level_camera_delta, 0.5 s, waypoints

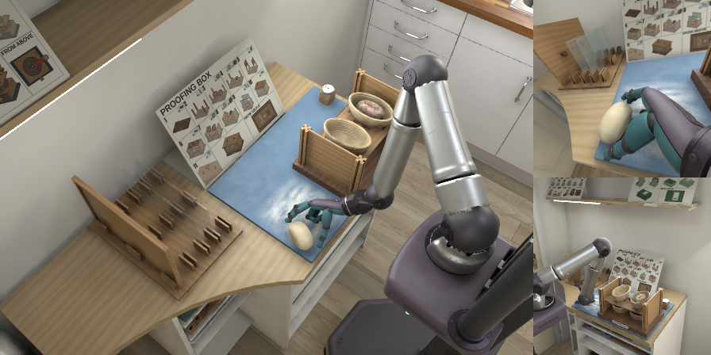R 97 1236 671, -53 64 -55, -72 0 70, 96, tips 15 -12 123, 24 105 124, 6 107 125, -10 40 64, -22 39 58. Base. Camera 1283, -1 82 57, 100 1 0

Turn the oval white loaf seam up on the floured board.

R503485504500500500500t500500500i500500500m500500500r500500501l500500500 B500500500
